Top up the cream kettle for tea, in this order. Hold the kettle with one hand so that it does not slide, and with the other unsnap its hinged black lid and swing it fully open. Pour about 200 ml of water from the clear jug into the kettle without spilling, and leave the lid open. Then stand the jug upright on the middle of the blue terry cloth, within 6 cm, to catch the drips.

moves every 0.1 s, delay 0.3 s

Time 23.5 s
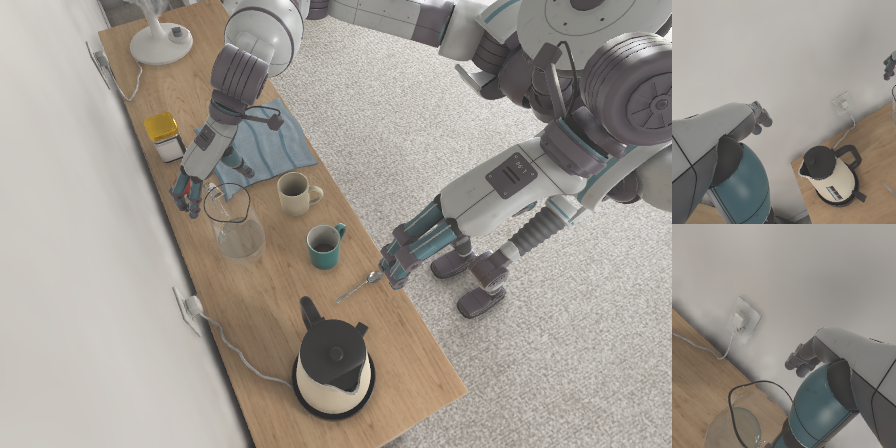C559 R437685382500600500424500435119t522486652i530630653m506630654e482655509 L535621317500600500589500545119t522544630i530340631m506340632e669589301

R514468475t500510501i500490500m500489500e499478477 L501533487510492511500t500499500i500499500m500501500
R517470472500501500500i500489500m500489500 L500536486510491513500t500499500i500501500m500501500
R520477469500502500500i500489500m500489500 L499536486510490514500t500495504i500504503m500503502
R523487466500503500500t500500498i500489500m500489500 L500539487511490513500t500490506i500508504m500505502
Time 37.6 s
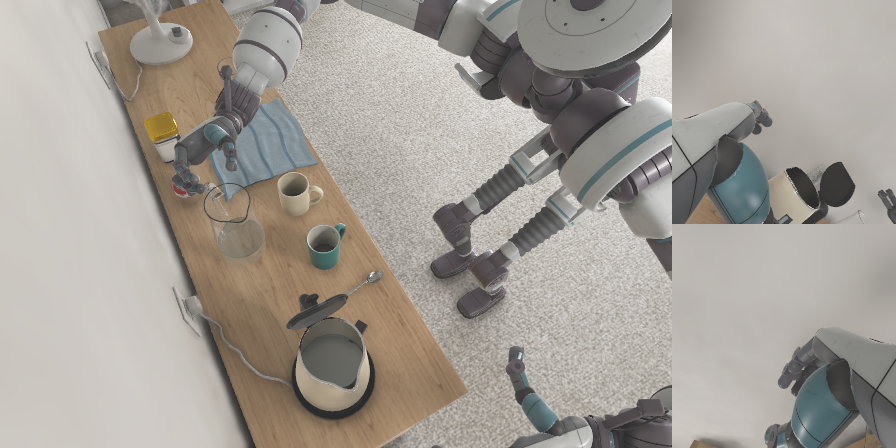C559 R437661379543475414412507453050t522523653i530593654m505593654e491660535 L549675280433519571573499569119t521544630i530340631m506340632e703718291

R470519537494509496500
R474517532495508496500
R479513526495507497500
R487509516497505498500
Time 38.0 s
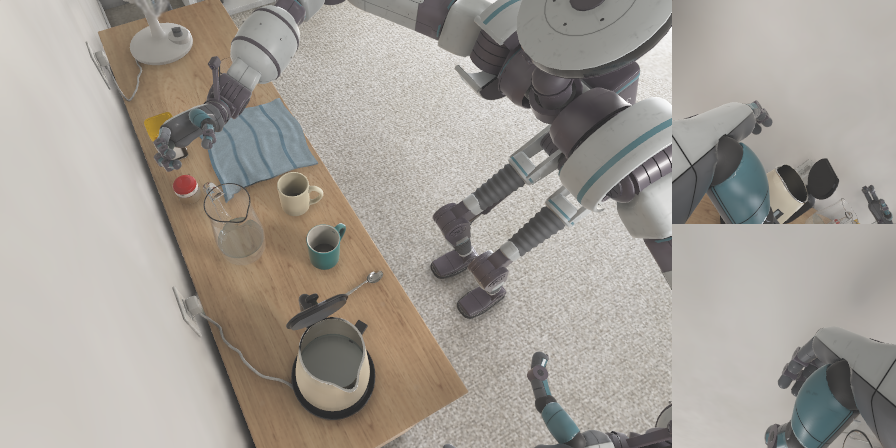C559 R423666396533464412408510462050t522523653i530593654m505593654e495666542 L553670278438517577578500563119t521544630i530340631m506340632e700719290

hold
L500500499
R500500499
hold
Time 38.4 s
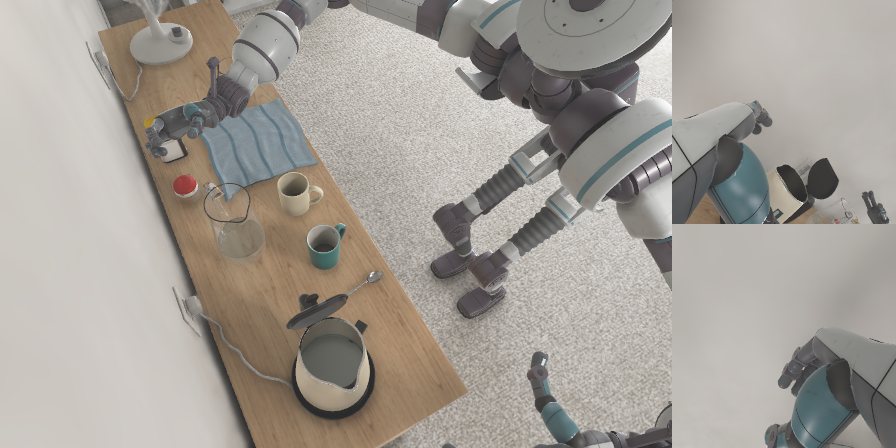C559 R413672407522458412405512470050t522523653i530593654m505593654e497671546 L552670279438517577578500563119t521544630i530340631m506340632e700719290

hold
Rt502501500i500503500
Rt529515500i501515501m500511503
Rt557541487i503549491m500539504
